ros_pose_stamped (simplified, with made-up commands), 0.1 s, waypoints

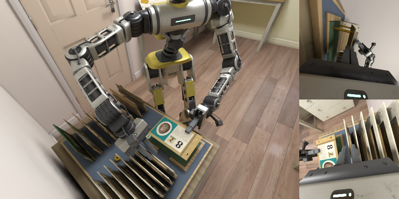R 563 -303 134, 39 46 -80, 53 -82 -21, 15. L 486 -122 67, 55 -84 0, 0 0 100, 1. Base. Camera 804 -340 642, -69 14 -71, 28 96 -7
right_pose: {position: {x: 0.5634, y: -0.3033, z: 0.1339}, orientation: {x: -0.918, y: -0.240, z: -0.259, w: 0.181}}
right_gripper: {position: 0.0147}
left_pose: {position: {x: 0.4863, y: -0.1217, z: 0.0675}, orientation: {x: 0.676, y: 0.201, z: 0.201, w: 0.680}}
left_gripper: {position: 0.0014}
base: {forward: 0.0000, left: 0.0000, turn_left: 0.000}

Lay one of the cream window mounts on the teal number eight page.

right_pose: {position: {x: 0.5665, y: -0.3000, z: 0.1279}, orientation: {x: -0.919, y: -0.237, z: -0.254, w: 0.185}}
left_pose: {position: {x: 0.4863, y: -0.1217, z: 0.0615}, orientation: {x: 0.676, y: 0.202, z: 0.201, w: 0.680}}
left_gripper: {position: 0.0000}
